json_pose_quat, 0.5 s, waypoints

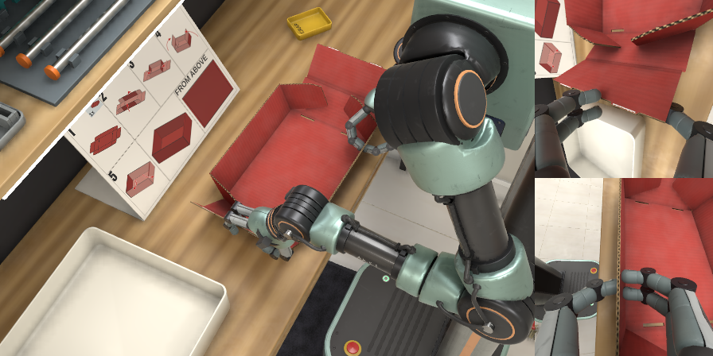R 254 -86 53, 17 67 -72, 98 -2 22, 0, tips 0 -11 129, 12 4 130, -12 5 130. L 340 243 123, 51 -7 -86, -86 2 -52, 52, tips 0 35 133, 12 -35 134, -12 -34 134. Base. Camera -25 732 1202, 31 -48 -82, -88 -47 -5
{"right": {"position": [0.254, -0.086, 0.053], "rotation": [0.177, -0.634, -0.679, -0.327], "gripper": 0.000, "thumb": [0.000, -0.011, 0.129], "index": [0.012, 0.004, 0.130], "middle": [-0.012, 0.005, 0.130]}, "left": {"position": [0.340, 0.243, 0.123], "rotation": [0.166, -0.667, 0.695, -0.212], "gripper": 0.052, "thumb": [0.000, 0.035, 0.133], "index": [0.012, -0.035, 0.134], "middle": [-0.012, -0.034, 0.134]}, "base": [0.000, 0.000, 0.000]}

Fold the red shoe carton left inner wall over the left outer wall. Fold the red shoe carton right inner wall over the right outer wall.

{"right": {"position": [0.255, -0.086, 0.057], "rotation": [0.174, -0.644, -0.671, -0.324], "gripper": 0.003, "thumb": [0.000, -0.014, 0.129], "index": [0.012, 0.007, 0.130], "middle": [-0.012, 0.008, 0.130]}, "left": {"position": [0.345, 0.269, 0.122], "rotation": [0.143, -0.676, 0.691, -0.211], "gripper": 0.053}}
